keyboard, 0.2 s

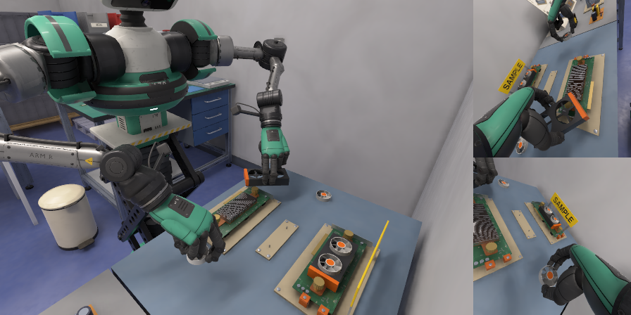R -73 389 340, 1 100 0, 98 -1 -20, 37, tips 15 20 124, 24 73 125, 6 72 125, -10 42 57, -22 41 52. L 91 390 624, 0 100 2, -7 -2 100, 51, tips 14 -12 124, 24 -78 125, 6 -78 126, -10 -43 56, -22 -41 51. Base. Camera 471, 0 47 88, 100 -1 0

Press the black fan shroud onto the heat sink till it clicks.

R> a19 s2 e3 x15 index 1 1 0 L> a28 s29 q15 x14
